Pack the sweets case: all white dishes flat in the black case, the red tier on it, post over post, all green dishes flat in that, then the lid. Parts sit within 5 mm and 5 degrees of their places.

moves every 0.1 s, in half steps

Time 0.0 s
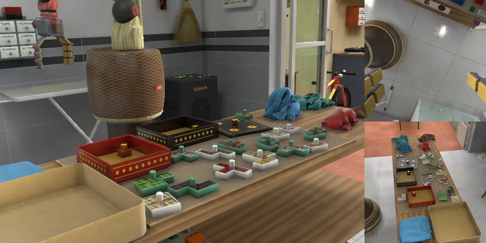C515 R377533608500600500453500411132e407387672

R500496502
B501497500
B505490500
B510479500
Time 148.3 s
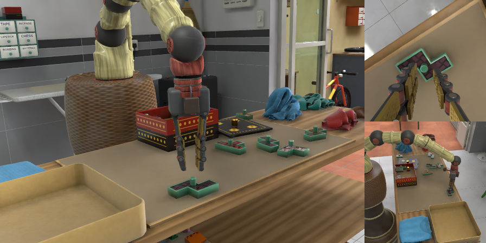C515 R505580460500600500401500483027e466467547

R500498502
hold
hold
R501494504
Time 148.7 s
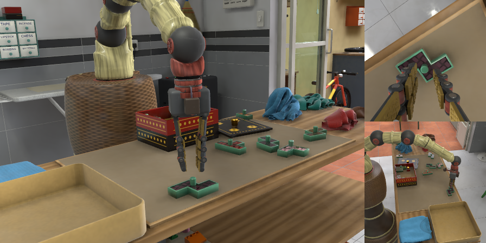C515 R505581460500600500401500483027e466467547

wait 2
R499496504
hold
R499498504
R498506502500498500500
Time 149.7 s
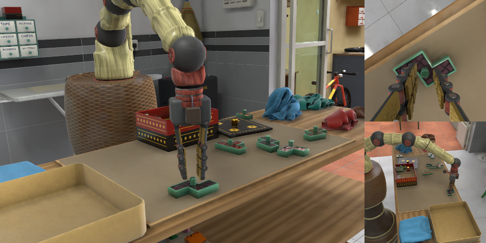C515 R505586460500600500402500482027e467471546

R499518504
R498510502
R498502502
hold
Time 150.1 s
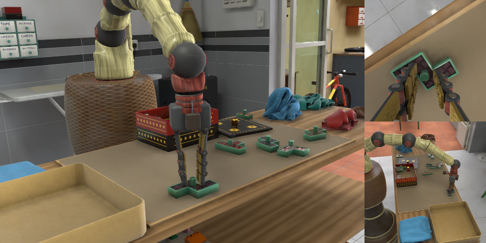C515 R505589460500600500402500482027e467473546

hold
R498496502500500500473
hold
hold
hold
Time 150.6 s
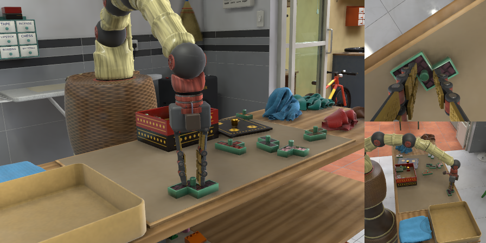C515 R505589460500600500402500482027e467473546

hold
hold
hold
hold
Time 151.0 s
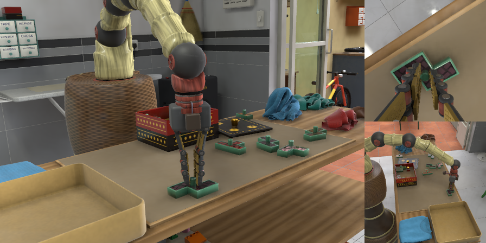C515 R505589460500600500402500482014e467473546

R499494504
R499488504
R501476504
R500460502
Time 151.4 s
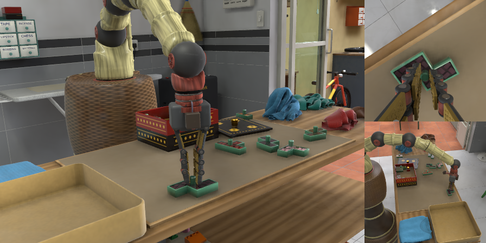C515 R505588460500600500402500482013e467472546

R498450502
R498450502
R499456504
R498470502
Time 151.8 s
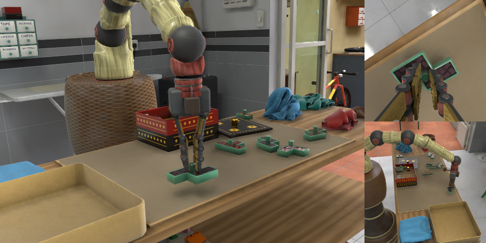C515 R505579460500600500402500482013e466467548

R498486502
hold
hold
hold
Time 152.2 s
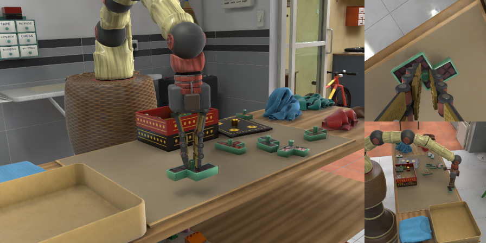C515 R505578460500600500402500482013e466466548

hold
R499494504
R497492505
hold
R499494504
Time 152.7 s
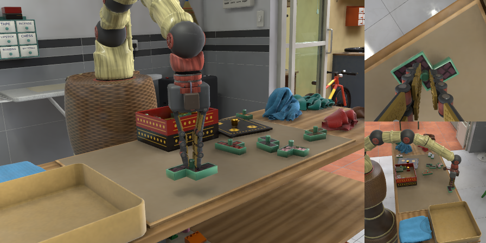C515 R505578460500600500402500482013e466466548

hold
hold
R493480518500494500500
R489462537500486500500
R482434567500474498500
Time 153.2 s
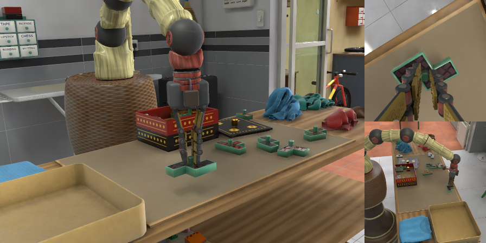C515 R504575463500600500402500478013e465461550

R478418596500462500500
R473414617500452500500
R470426632502446502500
R469452638504442501500
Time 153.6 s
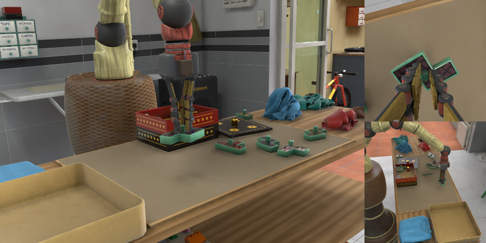C515 R499560485501600499414500449013e460436567

R468474641504440501500
R468490643502440502500
R467494645502440502500
R467496645502438502500
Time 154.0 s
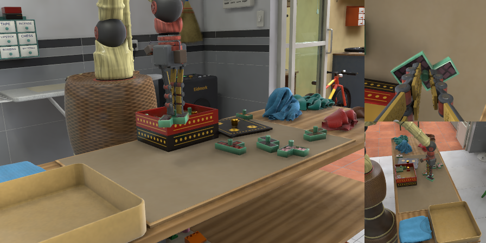C515 R492557513501600499443500418013e455421585

R467496645502438502500
R468496643502440502500
R468496643502440502500
R469496636502442502500
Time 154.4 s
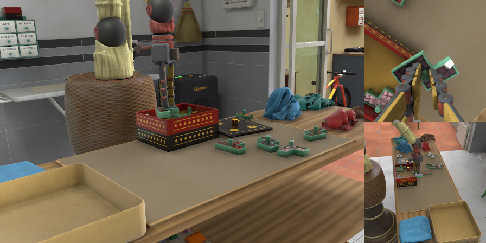C515 R486557542500600499482499402013e449411603

R471498628502446502500
R477502602502458500500
R482514577504468499500
R490532543504482499500
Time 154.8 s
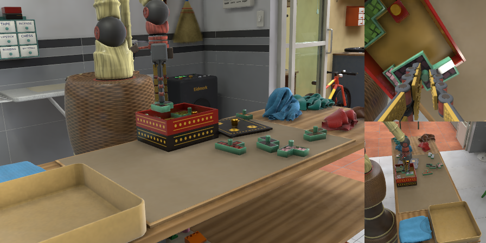C515 R481559564501600499514499401013e444407616

R497548517502492502500
R498546502
R498530500
R496512503
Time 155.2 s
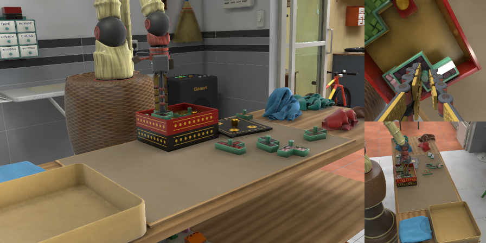C515 R481568565500600500517501401013e448411611

hold
hold
hold
R500498500
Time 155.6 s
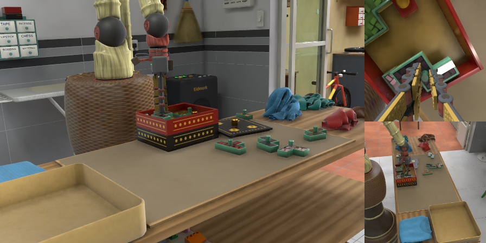C515 R480568566500600500517500401013e448411610

hold
R498498500
R498500498
hold
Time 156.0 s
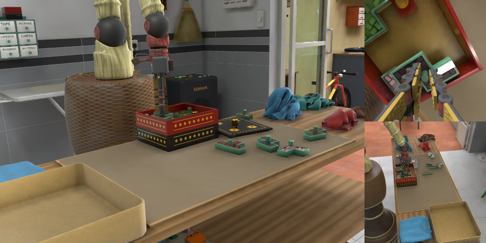C515 R480569565500600500517500401013e448411610

R500498500
hold
hold
R498500502500502500500
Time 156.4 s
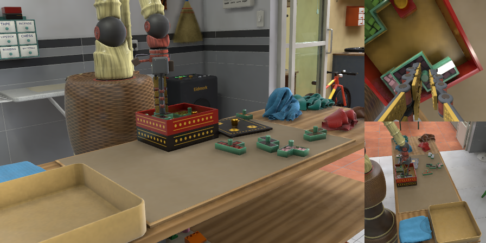C515 R481569565500600500517500401013e449411610

R498504502500504500500
R498508500
R498512500
R494514501
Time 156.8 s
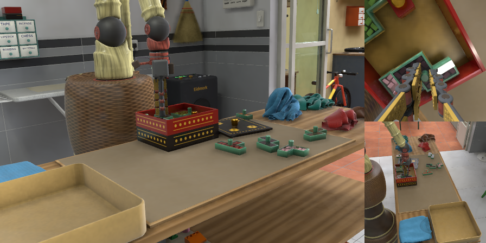C515 R481572565500600500515500401013e450413608

R491514504
R491512504
R493510503
R494506503
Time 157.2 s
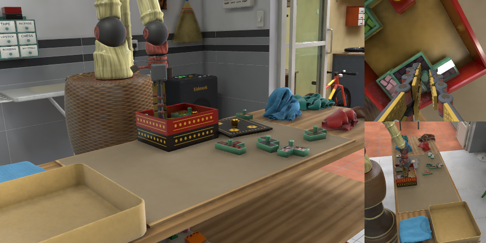C515 R479575566500600500515500401013e450414606

R496504503
hold
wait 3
R498498500500500500510
R498498500500500500506
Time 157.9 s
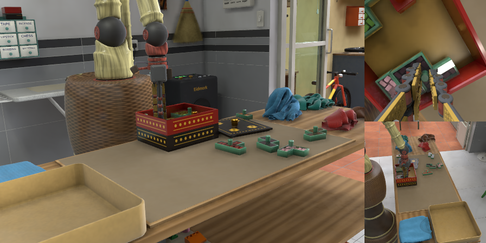C515 R479575566500600500515500401013e451415606

hold
hold
hold
hold
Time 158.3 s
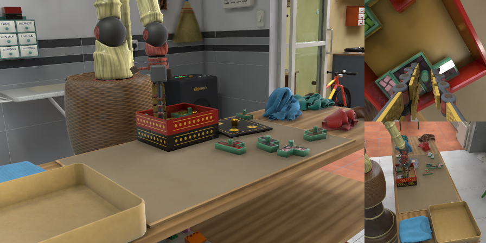C515 R479575566500600500515500401019e451415606

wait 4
R498496502
hold
hold
hold
R498484502
R498468502500500500508
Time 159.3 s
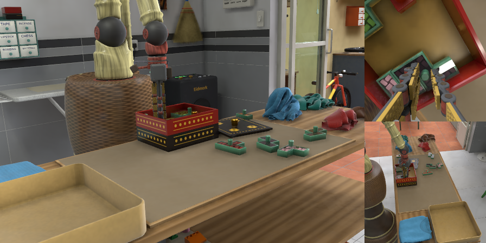C515 R479574566500600500515500401019e450414606

R502450500
R508442498
R526454489500496500500
R550472476500494500500
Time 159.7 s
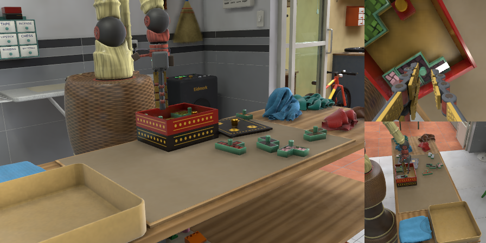C515 R482564564500600499517499401023e447409612

R582490460502490500500
R606498447500488500500
R619504443500484500500
R623510442500484498500
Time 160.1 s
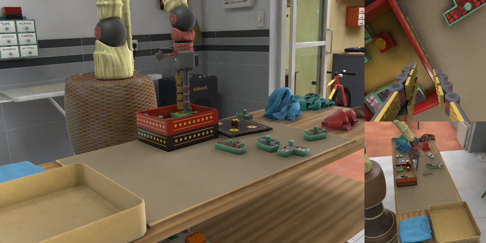C515 R505564553499600500526500403027e458414604

R625526441500484498500
R623544442500484498500
R612560448499486496500
R595564455499488496500
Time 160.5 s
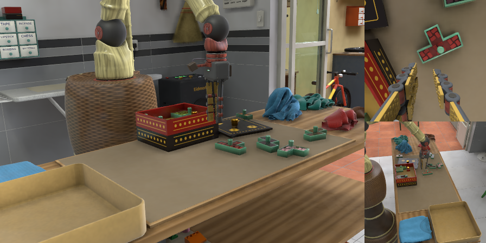C515 R529574542499600501536501407027e476428593

R567550469497492496500
R541530480497496496500
R517512493497498496500
hold
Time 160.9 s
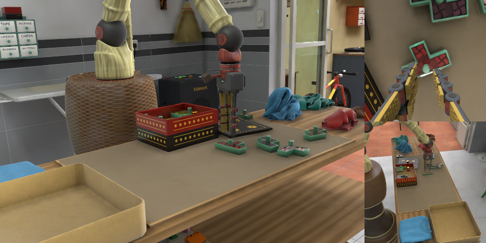C515 R537581538499600500539501408027e483437588

hold
hold
R500506498
R502514498
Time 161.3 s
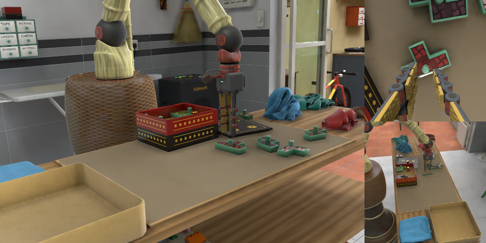C515 R537582538500600500539500408027e483437587

R502524498
R502528500
R498528502
R498520502
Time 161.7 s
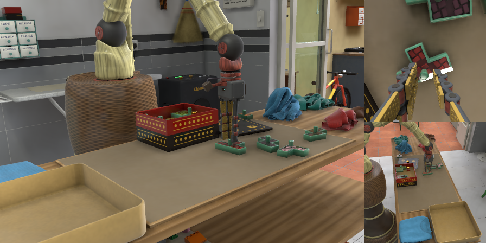C515 R538588537500600500539500408027e486441585

R496512503
R496506503
hold
R498498500
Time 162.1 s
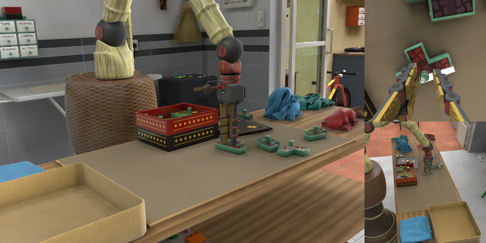C515 R538589537500600500539500408027e486442585

R500498500500500500473
hold
R498496502
hold
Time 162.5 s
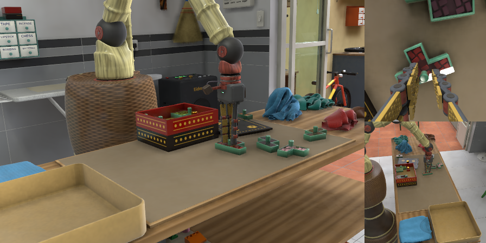C515 R538589537500600500539500408020e486442585

hold
hold
hold
hold
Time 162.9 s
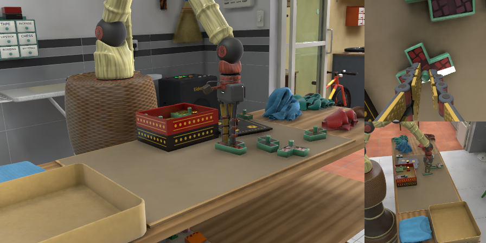C515 R538589537500600500539500408014e486442585

hold
R500486502
R498476502
R500460500
R498452502
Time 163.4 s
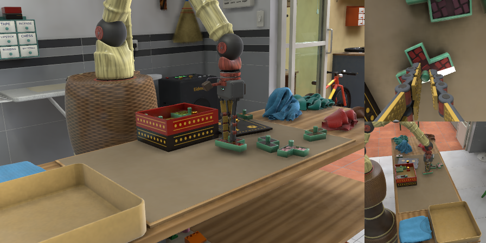C515 R538586537500600500539500408014e485440586

R500450500
R498458502
R498474500
hold
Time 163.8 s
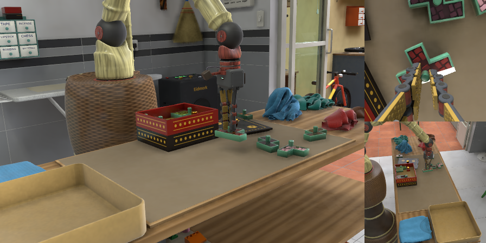C515 R538578537500600500539500408014e483435588

hold
hold
R493480505500494500500
R481462510500484500500
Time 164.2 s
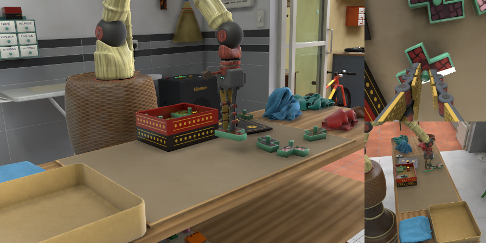C515 R537577537500600500540500408014e482435588

R463434517500466500500
R442416527502446500500
R423412535502424500500
R408426540500408500500
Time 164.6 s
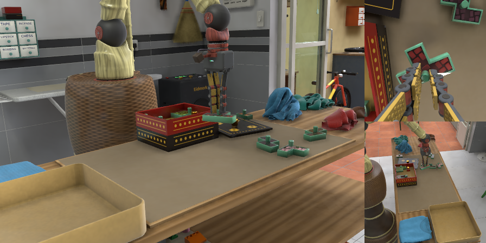C515 R527563542501600500570500428014e471422596

R400452543500402500500
R400476543500400502500
R402492543501402504500
R408498540500408502500
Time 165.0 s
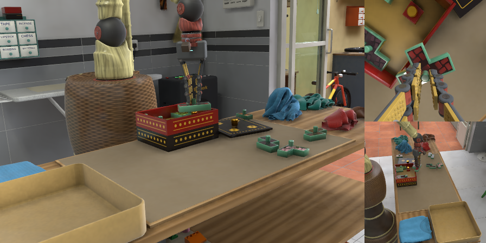C515 R507557551501600500599499490014e458413605

R425504535502426502500
R444514527502446502500
R468532514500468502500
R485548507500484500500
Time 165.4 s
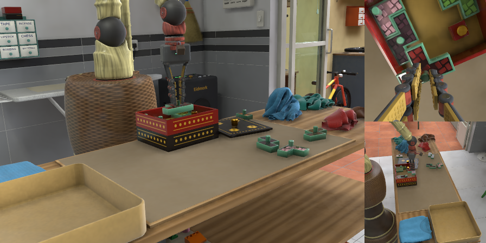C515 R495560556500600500595500530014e453411607

R494546503
R498530500
R496512503
hold
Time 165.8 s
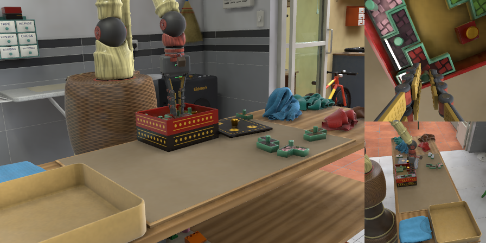C515 R494568556500600501595500532014e456415604

hold
hold
R500498500
R502500498
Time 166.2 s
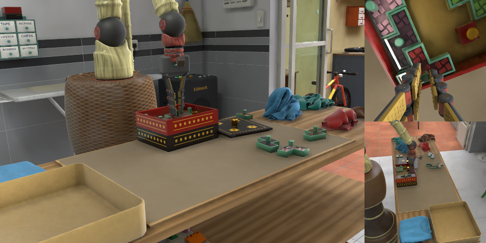C515 R494568556500600500595499532014e456415604

R500502498
R498504500
R498508502
R498510502
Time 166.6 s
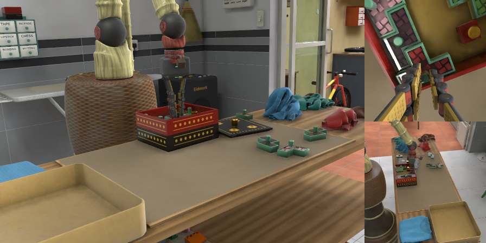C515 R494570556500600500595500532014e456416602

R498512500
R498512498
R496510499
R496508499498502500500
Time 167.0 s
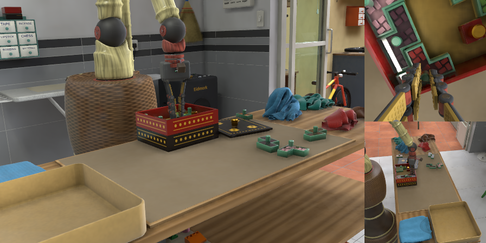C515 R494573555500600500595499532014e458418601

R496506501
R498504502
hold
hold
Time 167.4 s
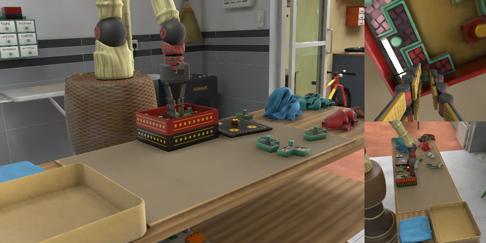C515 R494575555500600500595500532014e458418600

hold
R498498500500500500510
R498498500500500500505
hold
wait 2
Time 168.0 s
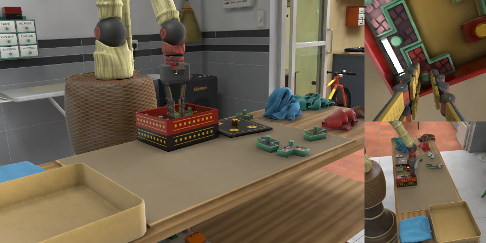C515 R494575555500600500595500532019e458418600

R498496502
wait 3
R500484502
R500470502500500500508
R502456502
